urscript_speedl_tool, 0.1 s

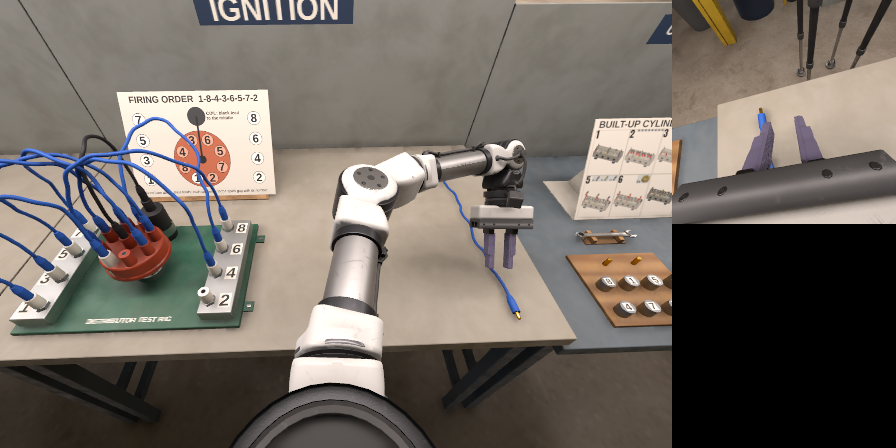R 348 530 381, -1 72 -69, -100 -1 1, 28. Base. Head -2 47. Camera 634, 0 73 68, 100 0 0

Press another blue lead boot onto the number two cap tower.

speedl(in_tool([-0.058, -0.134, 0.059, 0.00, -0.01, -0.04]), a=5)
rq_move(190)
set_base([0.000, 0.000, 0.00])
set_head([0.00, 0.00])
